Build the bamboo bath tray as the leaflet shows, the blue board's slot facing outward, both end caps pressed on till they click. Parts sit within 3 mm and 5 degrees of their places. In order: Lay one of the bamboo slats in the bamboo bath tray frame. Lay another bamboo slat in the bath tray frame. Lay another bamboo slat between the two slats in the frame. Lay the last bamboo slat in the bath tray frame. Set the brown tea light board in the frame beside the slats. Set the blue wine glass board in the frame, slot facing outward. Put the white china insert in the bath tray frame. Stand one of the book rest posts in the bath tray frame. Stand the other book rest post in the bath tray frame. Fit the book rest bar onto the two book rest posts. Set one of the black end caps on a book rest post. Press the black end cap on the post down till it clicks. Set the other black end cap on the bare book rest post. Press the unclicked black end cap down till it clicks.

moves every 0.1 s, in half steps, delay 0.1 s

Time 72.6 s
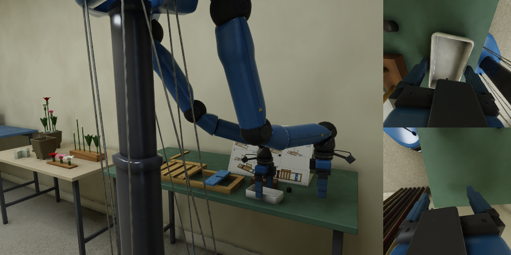C510 R621602491500600500541500591094e550534457 L576617524500600500437500422094e503526527

R500500500 L500500500500500500460
L500500500500500500460
L500498500500500500460
L500498500500500500490
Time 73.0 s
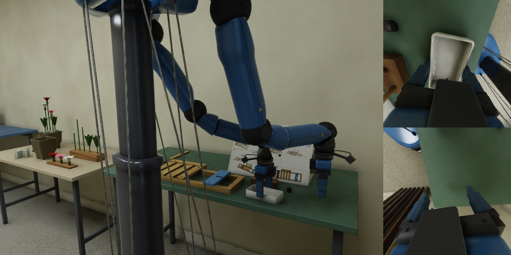C510 R622602491500600500541500591094e550534457 L576617524500600500437500422079e503526527

L500498500500500500490
L500494500500500500490
L497478506502498500500
L491458517502494502500
L480450535503488505500
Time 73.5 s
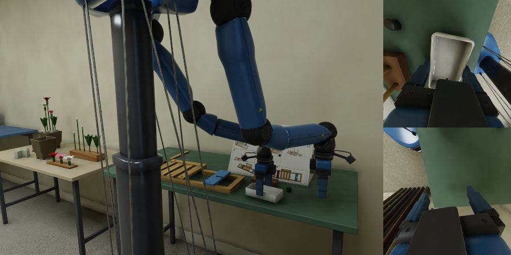C510 R622602491500600500541500591094e550534457 L576614525500600500438500421079e502526528

L463454553505480507500
L441462563505476509500
L424468569504474511500
L414476567506472511500
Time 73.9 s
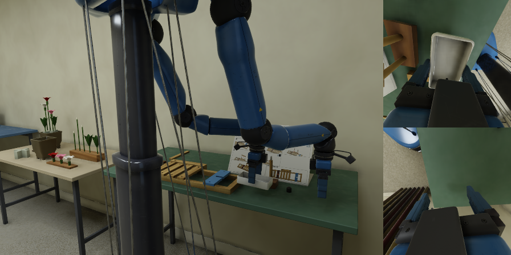C510 R622602491500600500541500591094e550534457 L566605537495600503451500413079e493531531

L411480563505472509500
L407486560505472509500
L406490558503472509500
L406492556503474509500
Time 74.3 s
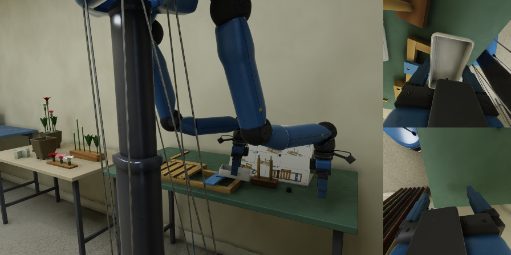C510 R622602491500600500541500591094e550534457 L547601551487599504471500404079e478535533

L406492556503474507500
L406494556501474506500
L404496555501474506500
L404496555501474506500
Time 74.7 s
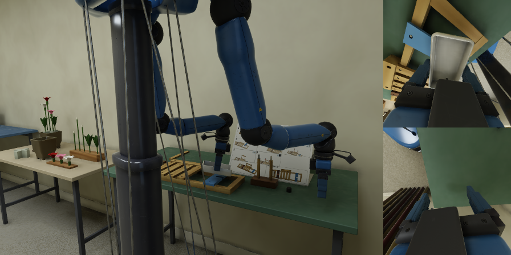C510 R622602491500600500541500591094e550534457 L526599563483598501490499400079e464537531

L406496556501474504500
L408496554501474504500
L408496554501476504500
L408498558502476502500
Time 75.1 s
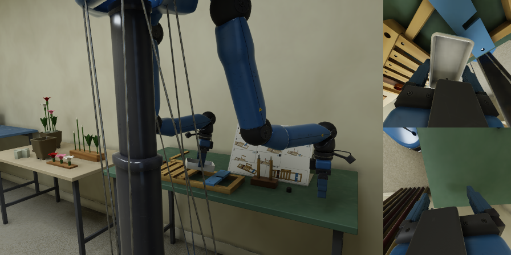C510 R621602491500600500541500591094e550534457 L506598576480598497510499401079e456537527

L408498558502474502500
L408496558500474502500
L410496558500476500500
L411496561502476500500
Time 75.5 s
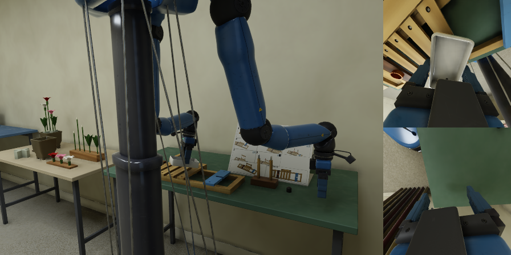C510 R622602491500600500541500591094e550534457 L486598588481598493529499404079e455537524

L411498563502476500500
L411498565502476500500
L413496565504474499500
L414496565505474497500
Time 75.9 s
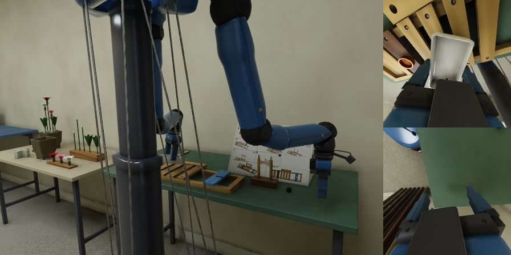C510 R622602491500600500541500591094e550534457 L466597602484598491547499412079e459537528

L414496567503476496500
L414498569505476497500
L416498569505476497500
L416500569505476497500
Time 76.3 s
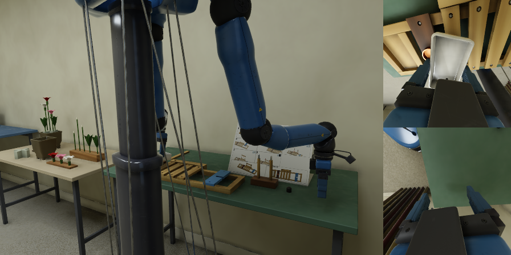C510 R622602491500600500541500591094e550534457 L448597616490599491563499422079e459537540

L416502569507476495500
L414508567509476495500
L415514563509476495500
L421520552509476495500
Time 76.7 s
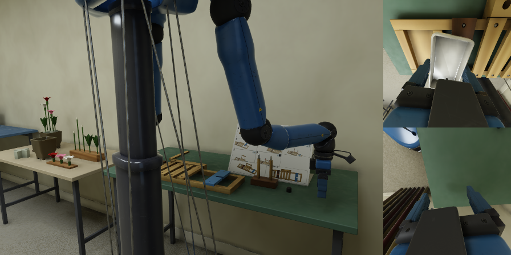C510 R622602491500600500541500591094e550534457 L429599631495600494576500435079e453533555

L429526539509480495500
L443526525507484495500
L461520516507488497500
L479510507
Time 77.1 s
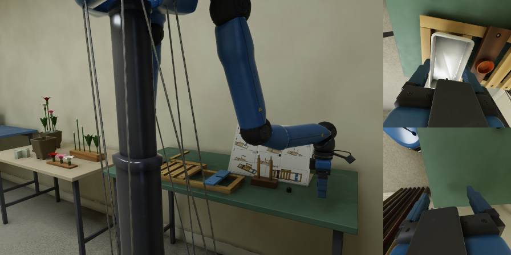C510 R621602491500600500541500591094e550534457 L415604638500600498585499447079e445528566

L494502501
hold
hold
hold
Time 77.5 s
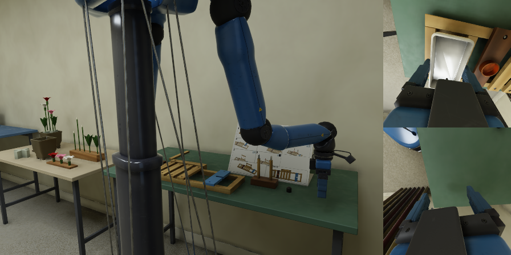C510 R622602491500600500541500591094e550534457 L414605639500600499585500448079e443527567

hold
L500512502
L501524504
L502526502
L502522500502500500500
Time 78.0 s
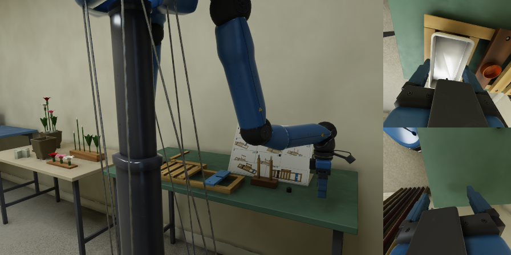C510 R621602491500600500541500591094e550534457 L414608639500600499585500448079e443527568

L500520500
L500518498
L500516500
L500514500
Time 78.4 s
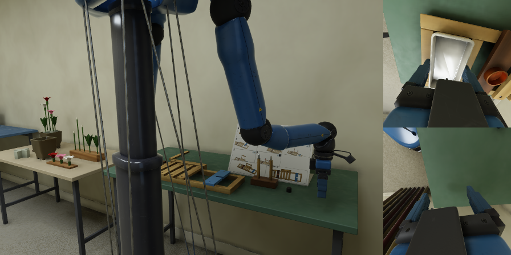C510 R622602491500600500541500591094e550534457 L414613639500600500585500448079e442526570

L500508498
hold
L500502498
hold
L500504498500500500515
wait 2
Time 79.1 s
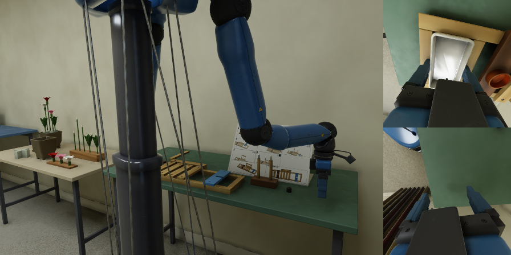C510 R622602491500600500541500591094e550534457 L414615639500600500585500448079e442525571

hold
hold
hold
L500496500
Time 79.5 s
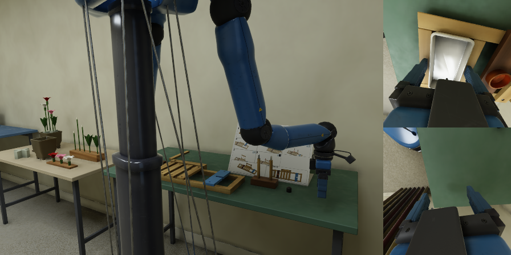C510 R621602491500600500541500591094e550534457 L414616639500600500585500448094e442525571

L502474500
L506452499500502500500
L526450488500508500500
L551460476500514500500
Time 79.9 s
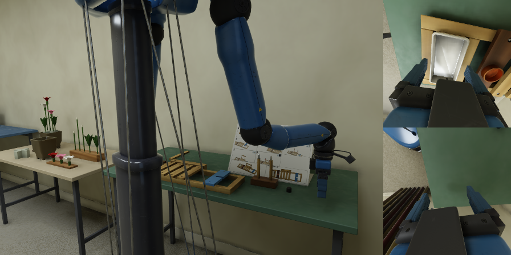C510 R621602491500600500541500591094e550534457 L415609639500600501585500447094e443527568

L574466467500520500500
L589468462500522500500
L598472457498522500500
L600476455498522500500
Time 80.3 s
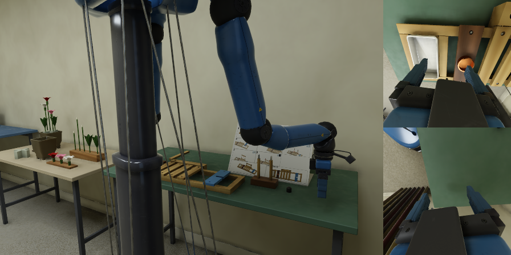C510 R622602491500600500541500591094e550534457 L432601631500600501576501435094e451533556

L600478455500524500500
L600480455500524498500
L600480455498522498500
L600480455498522498500
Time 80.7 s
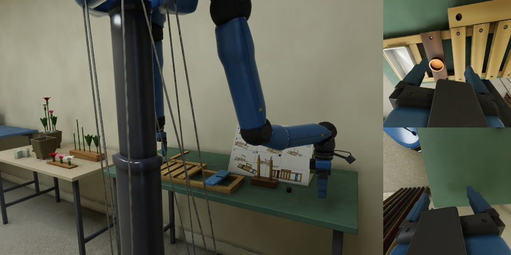C510 R622602491500600500541500591094e550534457 L454597621500600501564501423094e458536542

L600482455500522500500
L600484455500522500500
L602484456498522498500
L602484456498522498500
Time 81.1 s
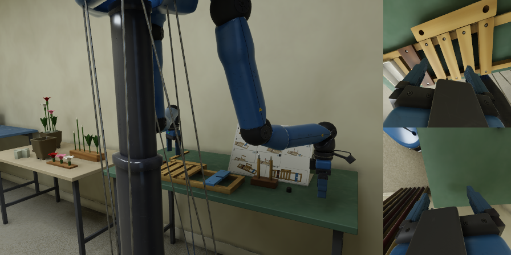C510 R622602491500600500541500591094e550534457 L476593612499600501550501413094e460537534

L600484455498522498500
L600484455498522498500
L602484456500522498500
L604484456500522498500
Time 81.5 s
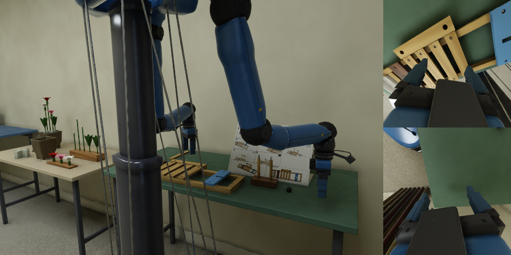C510 R621602491500600500541500591094e550534457 L498589602500600500535500406094e460537531

L602484456498522500500
L602486456498522500500
L602486458500522498500
L602486456500522498500
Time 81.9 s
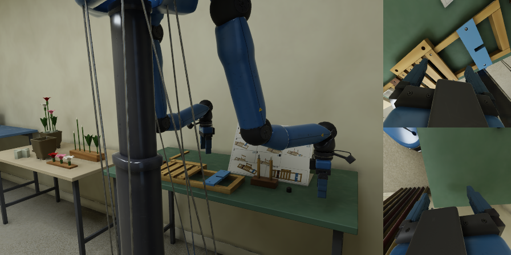C510 R622602491500600500541500591094e550534457 L520586592499600501519501402094e464537534

L602486456498522498500
L604486456498524500500
L604486456498524500500
L604486456498522498500
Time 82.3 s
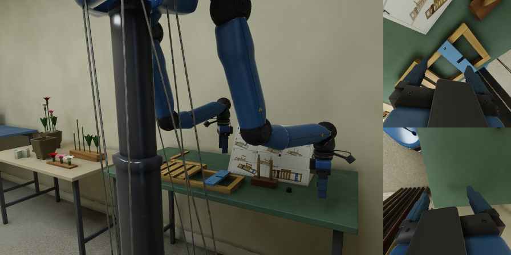C510 R621602491500600500541500591094e550534457 L542583582499600500502500400094e474535539

L602488456500522498500
L600488455500522498500
L598488455498522500500
L596490457498522500500
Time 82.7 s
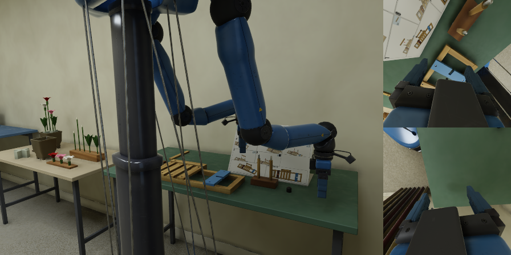C510 R622602491500600500541500591094e550534457 L567580571499600500483500402094e493530542

L581496464500520498500
L561502473500516498500
L533502485
hold
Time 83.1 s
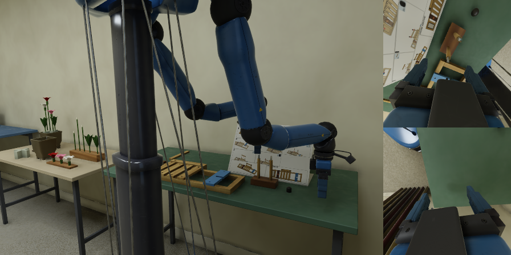C510 R622602491500600500541500591094e550534457 L580580565500600500472500404094e503525543

L500498500
hold
L500504500500502500460
L498528500500502500460
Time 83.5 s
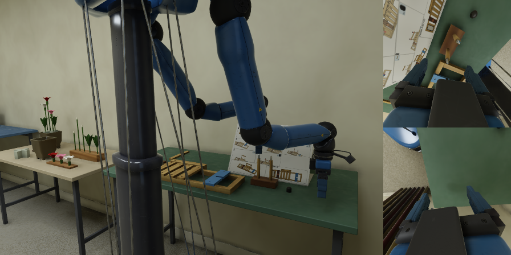C510 R621602491500600500541500591094e550534457 L580580565500600500472500404094e504524542

L498550498500500500460
L498564500
L500564500
L500556500
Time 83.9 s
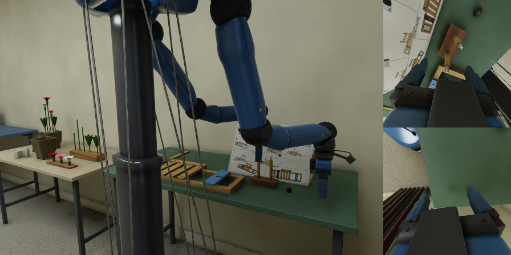C510 R622602491500600500541500591094e550534457 L580592565500600500471500404094e504524542

L500544500500500498460
L500530500500500498461
L500520500
hold
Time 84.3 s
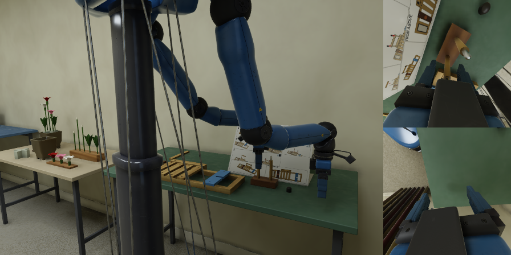C510 R622602491500600500541500591094e550534457 L580601565500600500471500404054e505523543

hold
hold
L498500500
hold
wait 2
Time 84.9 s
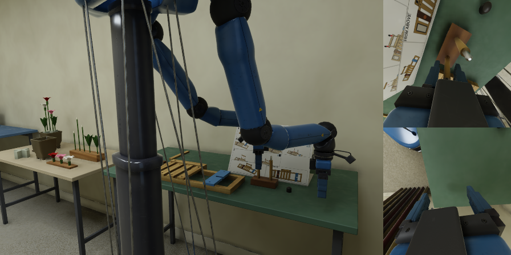C510 R622602491500600500541500591094e550534457 L580602565500600500471500404036e505523543

L500500500500500500464
hold
hold
L500498500
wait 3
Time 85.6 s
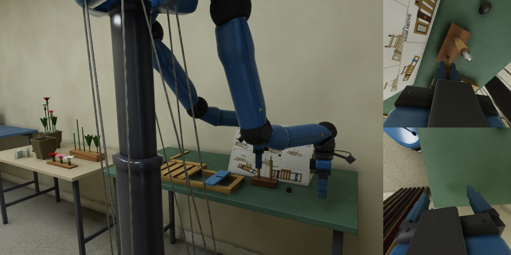C510 R622602491500600500541500591094e550534457 L580601565500600500471500404013e505523543

hold
L500484500
L500456500
L498438500
L493436503500496502500
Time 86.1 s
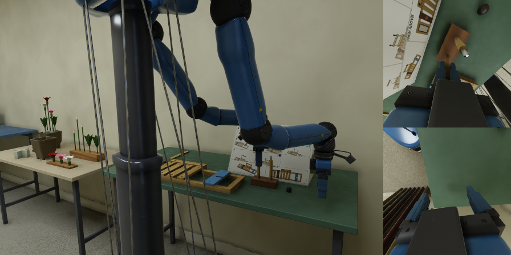C510 R622602491500600500541500591094e550534457 L580597565501600500471500404013e504524543

L478446513500486502500
L457460529500478502500
L436476542500472500500
L420484554500466500500
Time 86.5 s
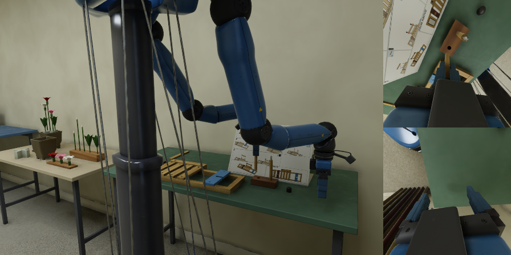C510 R622602491500600500541500591094e550534457 L576585568500600500480500402013e499527543

L412490559500464502500
L411494561500464502500
L413496559500464500500
L411498559500464500500
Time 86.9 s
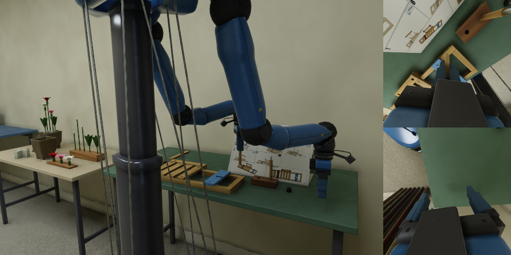C510 R621602491500600500541500591094e550534457 L557582581500600500507500400013e487532544

L411498561500464502500
L411500561502464502500
L413502559502466502500
L412502559500466502500
